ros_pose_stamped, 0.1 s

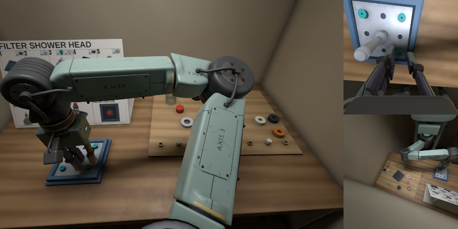R 492 220 63, 1 0 -100, 9 -100 0, 24. Base. Head -3 43. Camera 238 -4 464, 72 -4 -69, -5 -100 0
pose: {position: {x: 0.4925, y: 0.2201, z: 0.0628}, orientation: {x: -0.999, y: -0.046, z: -0.003, w: 0.001}}
gripper: {position: 0.0242}
base: {forward: 0.0000, left: 0.0000, turn_left: 0.000}
head: {pan: -0.050, tilt: 0.759}

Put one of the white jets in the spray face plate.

pose: {position: {x: 0.5015, y: 0.1874, z: 0.0797}, orientation: {x: -0.999, y: -0.044, z: -0.001, w: 0.001}}
